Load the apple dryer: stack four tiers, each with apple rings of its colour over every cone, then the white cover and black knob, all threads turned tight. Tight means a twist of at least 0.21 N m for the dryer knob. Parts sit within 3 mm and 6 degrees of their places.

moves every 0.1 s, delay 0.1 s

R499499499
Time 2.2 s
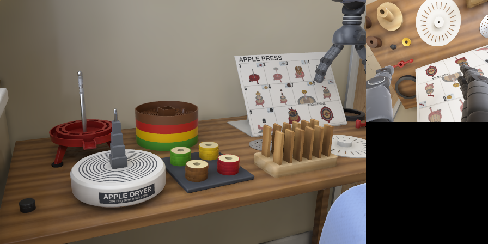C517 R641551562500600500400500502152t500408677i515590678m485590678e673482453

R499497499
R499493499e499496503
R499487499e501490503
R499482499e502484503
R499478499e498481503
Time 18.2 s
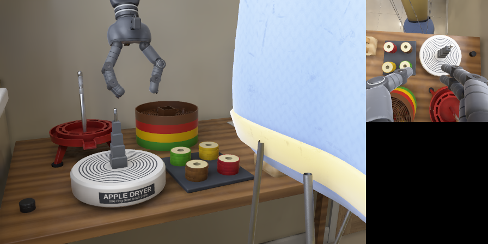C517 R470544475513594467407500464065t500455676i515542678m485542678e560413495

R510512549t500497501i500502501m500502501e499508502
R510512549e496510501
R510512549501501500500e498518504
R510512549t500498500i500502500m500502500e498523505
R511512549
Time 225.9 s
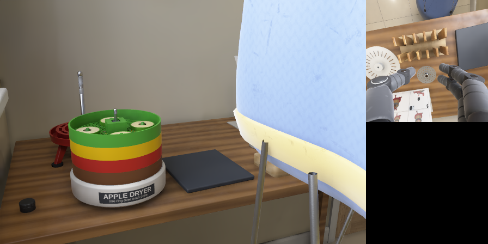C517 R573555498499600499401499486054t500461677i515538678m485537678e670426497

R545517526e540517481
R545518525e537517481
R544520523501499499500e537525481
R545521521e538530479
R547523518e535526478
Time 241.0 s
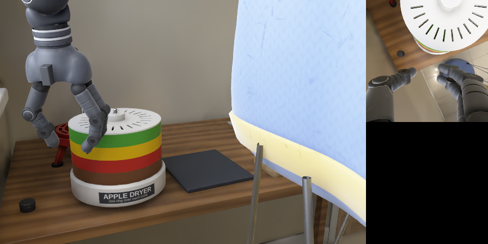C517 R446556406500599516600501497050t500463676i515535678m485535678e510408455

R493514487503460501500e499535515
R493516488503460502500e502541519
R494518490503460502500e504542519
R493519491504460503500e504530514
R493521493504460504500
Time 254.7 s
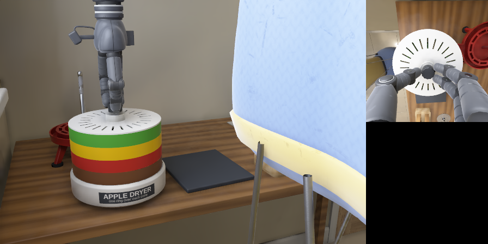C517 R460546445499600501471499596026t500475676i515524678m485524678e547408487

Rt500499500i500496500m500501500
Rt500499500i500496501m500501500
Rt500504499i500499500m500497499
Rt500510497i500495498m500492498
R500500498500503500500e499500499
R499500498500521500500t500510497i500494498m500492498
R499499499500540500500t500510497i500493498m500491498
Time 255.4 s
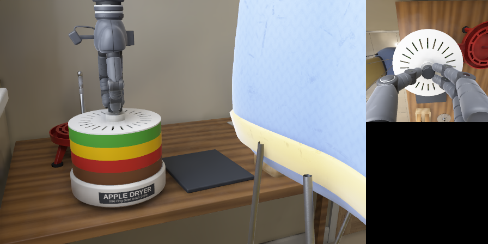C517 R460546445499600501472499596022t500478676i515521678m485523678e547408486

R499499499500549500500m500491497
R499500499500550500500t500511496i500492497m500489497
R499500499501551500500t500513495i500491497m500488496
R499499499501551500500t500514495i500490497
R499499499500551500500
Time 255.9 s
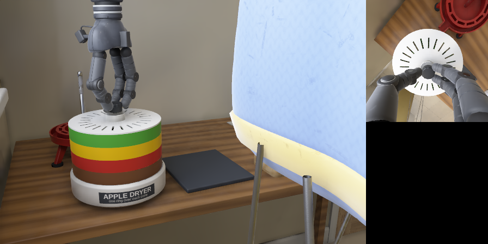C517 R460546445500600501552500585021t500478676i515521678m485522678e548416490

R499499499500552500500e502518506
R499500499500552500500
R499499498501551500500
R500500498500551500500
R500500499500551500500
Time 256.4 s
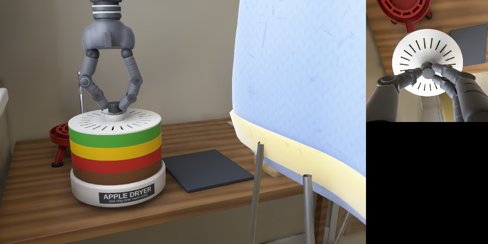C517 R459546446501600500600499509021t500478676i515521678m485523678e549426493

R500500499500551501500e503515504
R500500498501550500500
R500500498500548500500
R499500498500546500500e502513503
R499500498500545500500e501496500
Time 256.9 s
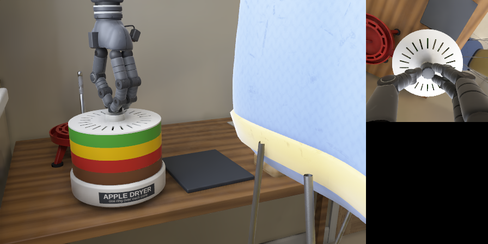C517 R460546447500600499568499427021t500478676i515521678m485522678e552433496

R499500498501545500500e499496499
R499500497501545500500
R499500498500545501500e503513503
R499500498500545501500e503497501
R499500498500546501500e501491499
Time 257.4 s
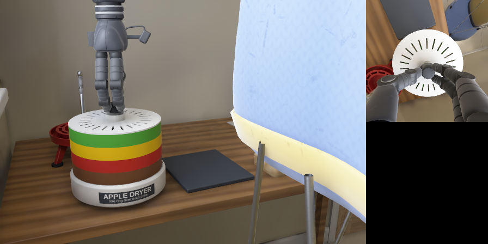C517 R460546447500600499492499400021t500478676i515521678m485522678e552435497

R499500497500547500500
R499500497500548500500
R499500498500548500500e502505502
R499500498500546501500e499492498
R499500498500546501500
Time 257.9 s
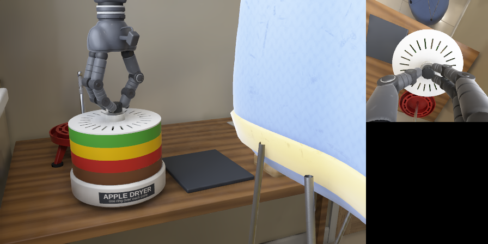C517 R461546446499600499420499440021t500478677i515520678m485522678e553435497

R499500498500548500500e500508501
R499500498500548500500t500515494i500492497e500507501
R498500498500547500500e498493498
R498500498501546501500e499495499
R499500498501537500500
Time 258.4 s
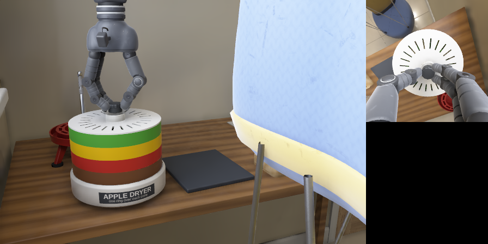C517 R461546446499600500402499521021t500478676i515520677m485522678e552434496

R499500499500520500500
hold
hold
Rt500512496i500494498m500491497
R499500499t500504498i500498499m500496499e500493499
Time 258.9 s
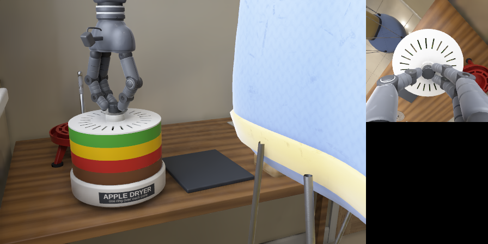C517 R461546445499600500415499553021t500478676i515520677m485522678e552434496

Rt500499500i500501500m500501500e499489498
Rt500498500i500502500m500502500
Rt500497500i500503500m500503500
Rt500496500i500504500m500504500
Rt500495500i500506500m500504500
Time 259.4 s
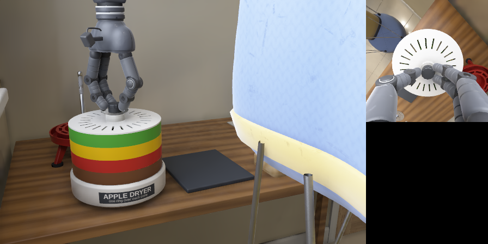C517 R461547445499600500415499553026t500475676i515522677m485524678e552431496

hold
Rt500498500
Re500495499
R500499498500498500500e500489498
R500498499500482500500e499487497
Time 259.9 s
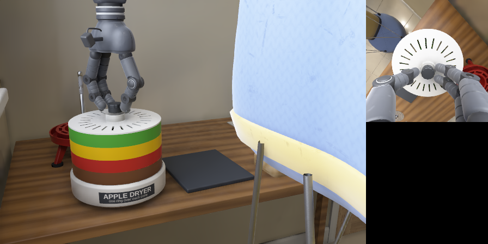C517 R461547445499600500415499553035t500470676i515528678m485528678e552430495

R500498500500464500500
R500499500500453500500e500487497
R500499500500451500500
R499498500500451500500e498484495
R499499499500451500500
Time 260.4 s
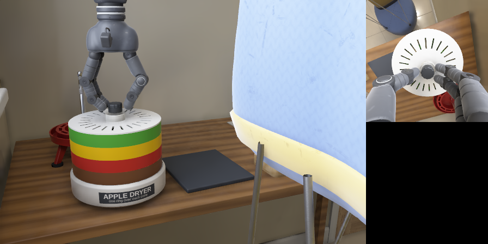C517 R461547446499600500400499494035t500470676i515528678m485528678e551423494

R499499500500450500500
R499499499500450500500e496485493
R499498500501449500500
R499498499501450500500e497490495
R499499499500453499500
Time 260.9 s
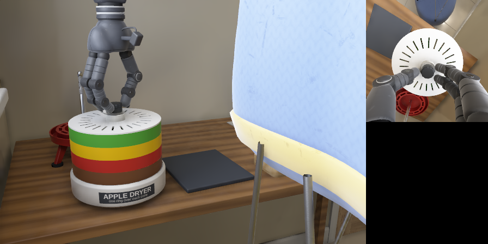C517 R460547446499600499444499417035t500470676i515528678m485528678e549414490

R499499499500455499500
R498499499500454500500
R498499498500452500500e494484491
R499498498500449500500
R499498498500449500500
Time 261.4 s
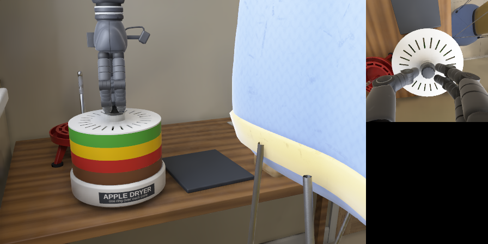C517 R460547447500600499526499403035t500470676i515528678m485528678e547407487

R499499498500449500500e492482487
R499499498500449500500
R499498498500448500500
R499499498500449500500e492482485
R500499498500449500500
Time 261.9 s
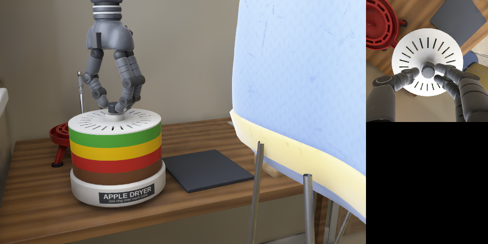C517 R459546446500600499593500464035t500470676i515528678m485528678e543397480

R500499497500448500500
R500498497500447500500e491482482
R500498498500447500500
R500498498500447500500
R500499498500446500500e490483481
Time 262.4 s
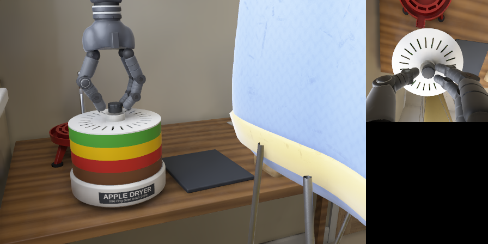C517 R459546445500600500584500555035t500470676i515528678m485528678e539386470

R501499498500446500500
R501499498501447500500
R501499498500446500500e491485479
R501498499500447500500
R501498499500462500500
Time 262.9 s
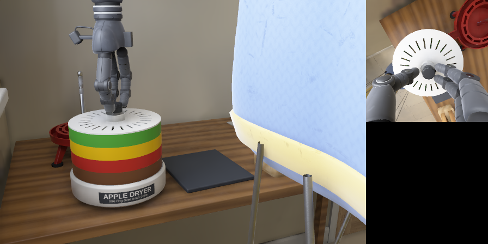C517 R460546445499600501501499600035t500470676i515528678m485528678e534377459

R501499499500483500500
R500499499
hold
Rt500501500m500498500
Rt500505500i500496500m500495500
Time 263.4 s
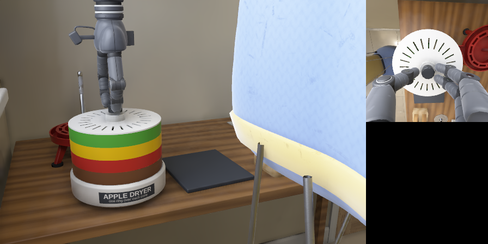C517 R460546445499600501467499594035t500470676i515528678m485528678e532374455

hold
Rt500505500m500495500
Rt500505500i500496500m500495500
Rt500505500i500496501m500500499
Rt500499500m500501500
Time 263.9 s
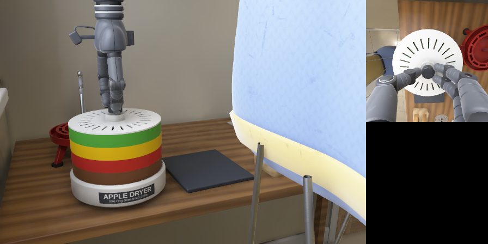C517 R460546445499600501467499594025t500476677i515524678m485524678e532374455

Rt500499500i500496501
Rt500504499i500498499m500496499
Rt500510497i500494497m500492498
Rt500511497
R500499499500515500500t500511497i500493498m500492498
R499499499500537500500t500511496i500493498
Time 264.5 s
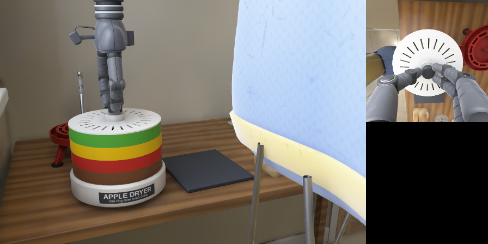C517 R460546445499600501469499595022t500478677i515521678m485523678e532374455

R499499499500550500500e506517521
R499499499500554500500t500511496i500492497m500490497
R499499499500554500500t500513495i500490497m500489497
R499499499500554500500t500514494i500490496m500488496e508520521
R499499499501554500500
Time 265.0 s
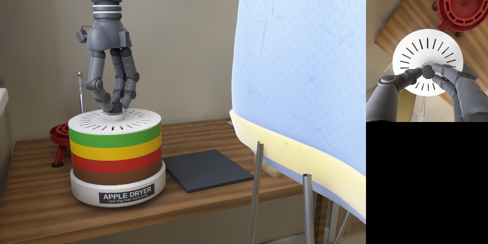C517 R459546445500600500556500583021t500478676i515521678m485523678e537382465

R500499499501553500500
R500499499500553500500
R500499499500553500500e508522519
R500499498500552500500
R500499498500552500500e507520516
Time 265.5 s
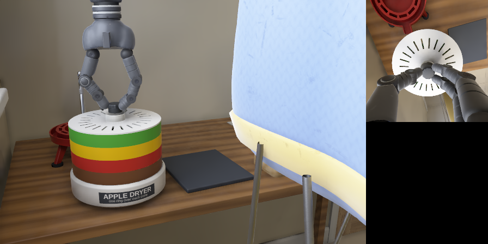C517 R459546446501600500600499501021t500478676i515521677m485523678e541392475

R500499498500552500500
R500499498501551500500
R500499498501551500500
R499499498500551500500e506521513
R499499497500551501500
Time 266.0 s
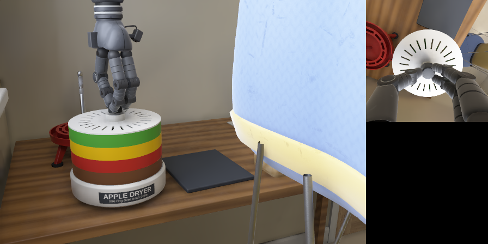C517 R460546447500600499560499420020t500478676i515521677m485523678e545403484

R499499497500552501500
R499499497500552500500e505520510
R499499497500551500500
R499499497500551500500
R499499497500550500500e505519509
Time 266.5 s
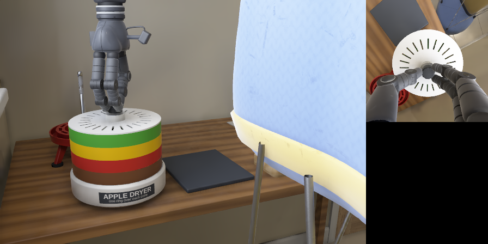C517 R461546447499600499471499404021t500478676i515520677m485522678e549412489

R499499498500550500500i500491498
R498499497501549500500
R498499498501549500500e502517506
R498499498500549501500
R498499498500550501500e503516505
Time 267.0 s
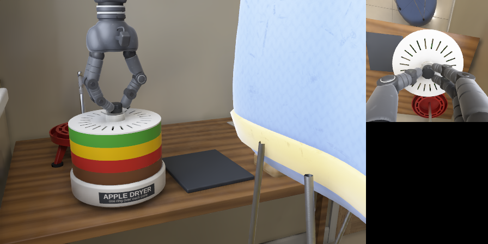C517 R461546446499600500407499464021t500478676i515520678m485522678e551422493

R499499498500550500500
R498499498501549500500
R498499498501548500500e500513503
R499499498500533500500
R499499499500514500500
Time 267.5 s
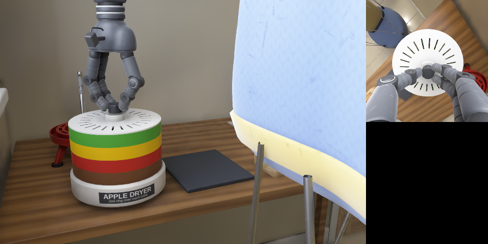C517 R461546445499600500412499548021t500478676i515520678m485522678e552430495

hold
hold
Rt500509497i500495498m500494498
Rt500502500i500499500m500499500e499492498
Rt500499500i500501500m500501500
Rt500497500i500502500m500502500
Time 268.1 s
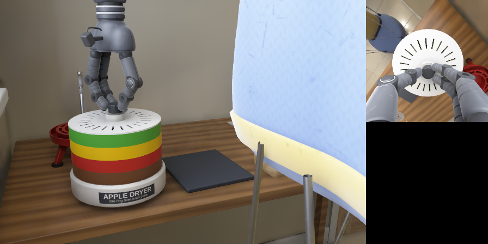C517 R461546445499600500415499553021t500477676i515521678m485523678e552429495

Rt500497500i500504500m500504500
Rt500495500i500506500m500505500
Ri500506500m500504500
Ri500504500m500502500
hold
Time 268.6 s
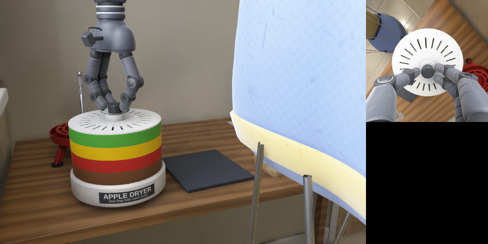C517 R461546446499600500415499553033t500472677i515526678m485528678e552428495

hold
Re498496498
Re498491497
R500498498500493500500
R500498499500475500500e501488498
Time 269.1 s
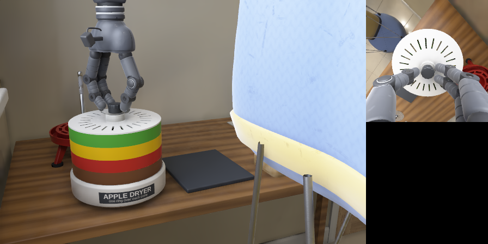C517 R461547445499600500414499552035t500471677i515528678m485528678e551426494

R500499500500459500500
R500499500500452500500e498484495
R499499500500450500500
R500499500500450500500
R500499499500451500500e498485494
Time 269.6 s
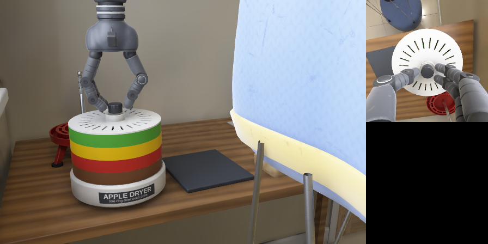C517 R460546446499600500403498478035t500471677i515528678m485528678e550418492

R499498500500451500500
R499498499501453500500e496492495
R499499499500455500500
R499500499500455499500
R498499500500452499500
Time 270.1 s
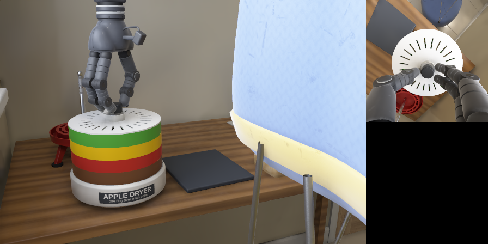C517 R460546446499600499453499412035t500471677i515528678m485528678e549412489

R498499499500450500500e494483490
R498498498500449500500
R499499498500449500500e492482488
R499499498500449500500
R499499498500449500500e492481486
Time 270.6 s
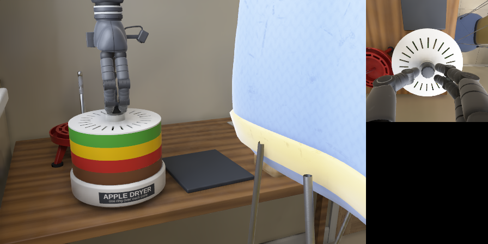C517 R460546446500600499541499409035t500471677i515528678m485528678e546403484

R499499498500448500500
R499498498500448500500
R499498497500448500500e491483485
R499499498500448500500
R500499498500447500500e490482481
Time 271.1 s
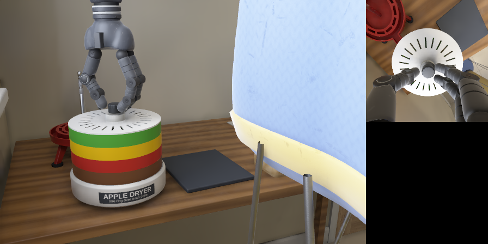C517 R459546446501600500598499480035t500471677i515528678m485528678e541392476

R500499497500446500500
R500499497500447500500e490482480
R500499498500447500500
R500499499500446500500
R501499498500446500500e490485479
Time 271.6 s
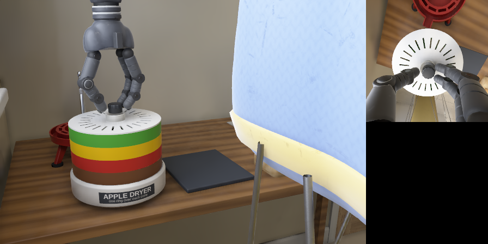C517 R459546445500600501571499570035t500471677i515528678m485528678e536382465

R501498498500447500500
R501498498500447500500
R501499499500446500500e490487478
R501499499500453500500
R501499499500472500500
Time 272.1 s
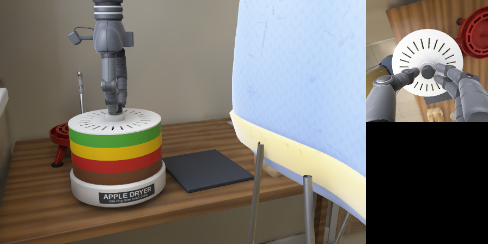C517 R460546445499600501482499598035t500471677i515528678m485528678e531373453

hold
hold
hold
Rt500505500i500495500m500495500
hold
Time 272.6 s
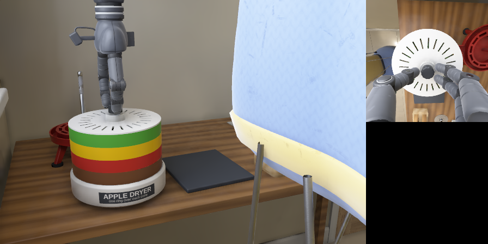C517 R460546445499600501467499594035t500471677i515528678m485528678e530371450

Rt500505500i500495500m500495500
Rt500505500i500495500m500495500
Rt500505500i500495500m500495500
Rt500500499i500495500m500500499
Rt500503499i500499499m500498499
Rt500509497i500495498m500494498
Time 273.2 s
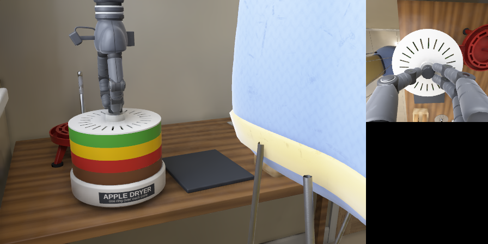C517 R460546445499600501467499595024t500476677i515521679m485523678e530371450

Rt500513496i500493497m500491498
hold
R500499499500506500500t500511496
R499499499500526500500
R499499499500544500500e506514520
R498499499500552500500i500492497m500491497
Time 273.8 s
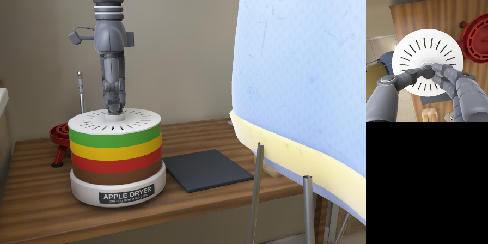C517 R460546445499600501491499600021t500478676i515521678m485522678e531373452

R499499499500554500500t500513495i500490497m500489496
R499499499500554500500t500514495i500489497m500488496e509519524
R499499499500554500500
R499499499500554500500
R499499499500554500500e508521521
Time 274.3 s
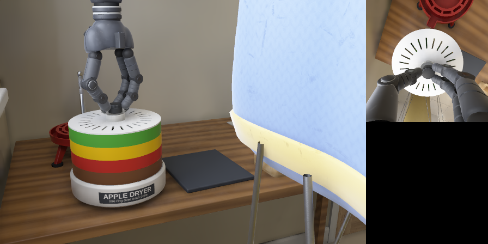C517 R459547446500600500578500563021t500478676i515521678m485522678e536381464

R499499499500553500500
R499499499501553500500
R499499499501553500500e508522520
R500499498500553500500
R500499498500552501500e508521517
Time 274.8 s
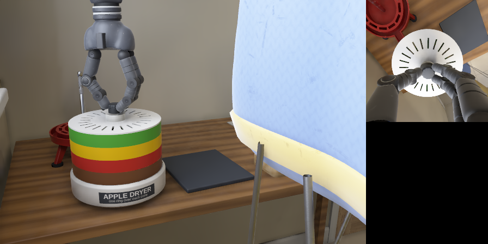C517 R459547446501600500596499471021t500478676i515521678m485522678e541392475

R500499498500552501500
R500499498500551500500
R499499498500551500500e506522514
R499499498500551500500
R499499498501552500500e506520512
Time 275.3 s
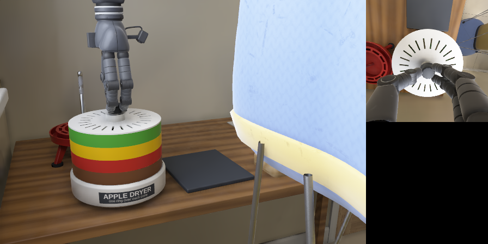C517 R460547447500600499534499406021t500478677i515521678m485522678e546402484

R499499498500552500500
R499499498500551500500e507518511
R499499498500551501500
R499499497501552500500
R499499497501551500500e503519508
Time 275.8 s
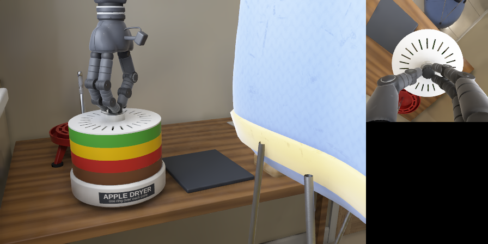C517 R461547446499600499444498417020t500478677i515521678m485522678e549412490

R499499497500550500500
R499499498500549500500e503517506
R499499498501549500500
R499499498501549500500
R499499498500549501500e502517505
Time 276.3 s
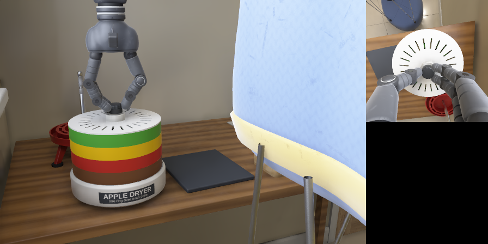C517 R461547446499600500400499493020t500478677i515520678m485521678e551421493

R498499498500550501500
R499499498501539500500
R499499498501519500500
R499499499500505500500
hold
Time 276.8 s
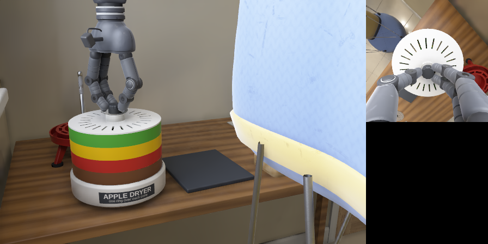C517 R461547445499600501415499553020t500478677i515520678m485521678e551428495

hold
Rt500508497i500495498m500495498e498495498
Rt500499500i500499500m500499500e497489496
Rt500498500i500502500m500502500
Rt500498500i500503500m500503500
